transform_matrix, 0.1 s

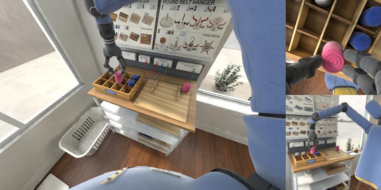R 697 174 179, 0 -2 -100, -6 -100 2, 35, tips 0 -31 176, 15 27 178, -15 28 179. Camera 136 -2 546, 68 0 -73, 0 -100 0
matrix: 0.998 -0.057 -0.005 0.697 -0.057 -0.998 -0.023 0.174 -0.003 0.023 -1.000 0.179; gripper: 0.035; thumb: 0.000 -0.031 0.176; index: 0.015 0.027 0.178; middle: -0.015 0.028 0.179

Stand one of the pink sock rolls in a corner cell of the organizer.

matrix: 0.996 0.091 0.006 0.707 0.091 -0.996 -0.013 0.227 0.005 0.014 -1.000 0.179; gripper: 0.021; thumb: 0.000 -0.025 0.175; index: 0.015 0.023 0.177; middle: -0.015 0.023 0.178
